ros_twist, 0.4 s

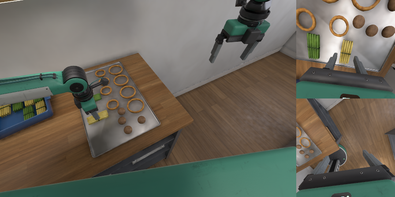R 489 -352 296, 0 0 -100, 0 -100 0, 110. L 480 187 60, 0 0 -100, -94 -35 0, 54. Base. Camera 129 -11 586, 60 -8 -80, -14 -99 0

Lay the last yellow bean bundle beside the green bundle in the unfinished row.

right_twist: {linear: {x: 0.000, y: 0.000, z: 0.000}, angular: {x: 0.00, y: 0.00, z: 0.00}}
right_gripper: {position: 0.110}
left_twist: {linear: {x: -0.002, y: 0.000, z: -0.070}, angular: {x: -0.02, y: 0.02, z: -0.02}}
left_gripper: {position: 0.047}
cmd_vel: {linear: {x: 0.000, y: 0.000}, angular: {z: 0.000}}
